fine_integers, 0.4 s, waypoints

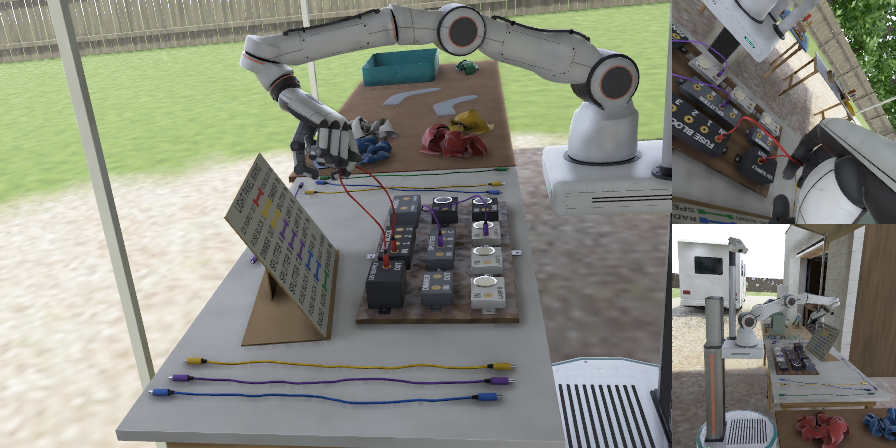R 651 299 241, 7 30 -95, -98 20 -1, 11, tips 24 44 154, 25 90 156, 9 62 105, -14 57 94, -30 55 85. Base. Camera 318 1668 687, 21 -91 -36, -98 -18 -11
65074,29906,24064,-18200,22344,2802,1091,2418,4380,15438,2486,9007,15640,879,6195,10536,-1397,5722,9372,-3014,5539,8454,0,0,0

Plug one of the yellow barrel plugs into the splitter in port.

65007,29941,24332,-18225,22369,2835,1116,2417,4378,15510,2476,8967,15621,868,6217,10572,-1398,5720,9382,-2981,5544,8461,1,-4,0
